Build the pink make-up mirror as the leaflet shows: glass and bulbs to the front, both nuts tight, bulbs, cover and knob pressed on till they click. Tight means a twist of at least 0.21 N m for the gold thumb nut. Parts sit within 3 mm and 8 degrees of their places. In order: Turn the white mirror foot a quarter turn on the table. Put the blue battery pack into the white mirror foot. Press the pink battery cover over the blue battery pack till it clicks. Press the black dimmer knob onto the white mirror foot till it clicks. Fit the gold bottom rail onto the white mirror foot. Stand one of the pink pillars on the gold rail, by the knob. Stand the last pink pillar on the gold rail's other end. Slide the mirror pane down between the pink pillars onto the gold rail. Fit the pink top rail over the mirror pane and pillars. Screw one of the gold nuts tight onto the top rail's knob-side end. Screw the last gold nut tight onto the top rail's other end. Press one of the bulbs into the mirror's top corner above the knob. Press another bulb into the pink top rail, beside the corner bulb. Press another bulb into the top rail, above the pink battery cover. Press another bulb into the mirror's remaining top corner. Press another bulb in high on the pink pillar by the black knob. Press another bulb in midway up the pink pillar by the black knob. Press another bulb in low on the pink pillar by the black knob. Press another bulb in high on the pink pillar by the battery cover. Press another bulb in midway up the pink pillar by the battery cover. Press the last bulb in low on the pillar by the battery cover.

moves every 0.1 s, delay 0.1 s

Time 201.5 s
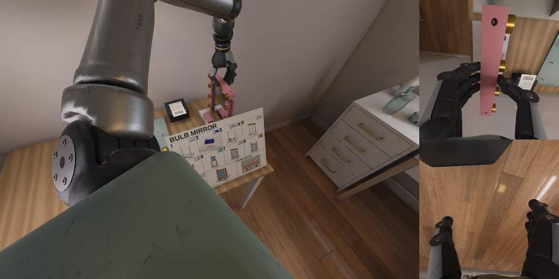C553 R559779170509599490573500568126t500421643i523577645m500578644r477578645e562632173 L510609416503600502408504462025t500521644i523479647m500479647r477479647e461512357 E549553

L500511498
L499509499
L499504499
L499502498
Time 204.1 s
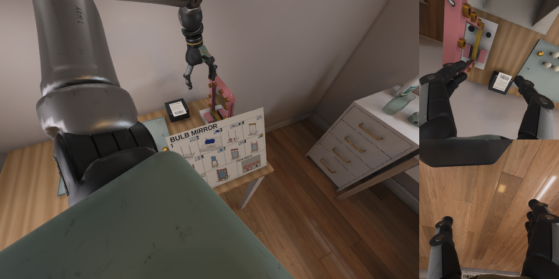C553 R559779170509599490573500568126t500421643i523577645m500578644r477578645e563631173 L480603405511599502423509437083t500555645i523454647m500454646r477399630e421515349 E549553

L461508481497487499500t500491500i500511500m500511500e464510482
L460510480498486499500t500491500i500511500m500512500e471495476
L458511478498485499500t500490500i500510500m500510500e475485471
L455513475497483499500t500490500i500505500m500505500e475487469
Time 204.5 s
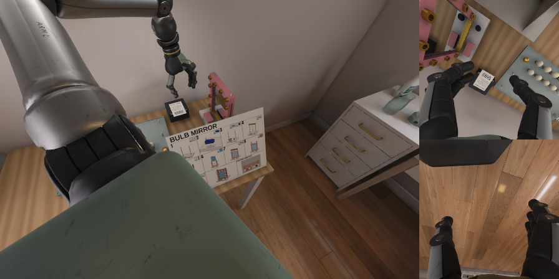C553 R559779170509599490573500568126t500421643i523577645m500578644r477578645e563631173 L465607399513599501436509424063t500547645i523466647m500466646r477399630e409517342 E549553

L450516472497480499500t500490500i500504500m500504500e473491467
L447520470497478499500t500490500m500502500e474494465
L447522469496477500500t500499500i500501500m500501500e477494466
L449523468496476500500t500492499i500507499m500507499r500501500e481496469
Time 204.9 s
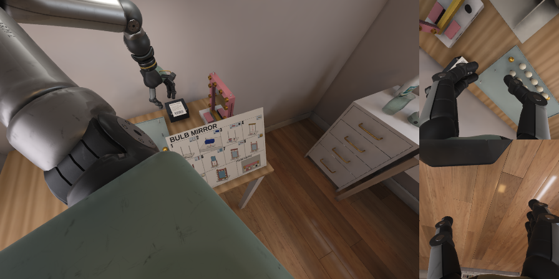C553 R559779170509599490573500568126t500421643i523577645m500578644r477578645e563631173 L444614388515599501461507408046t500536645i523472647m500472646r477399630e397512328 E549553

L450523468497476500500t500498500i500501500m500501500r500499499e481500469
L452525467497476501500t500495500i500499500m500499500r500498498e482504471
L452526466496475501500t500497500r500497498e485504473
L453526466496474502500r500496496
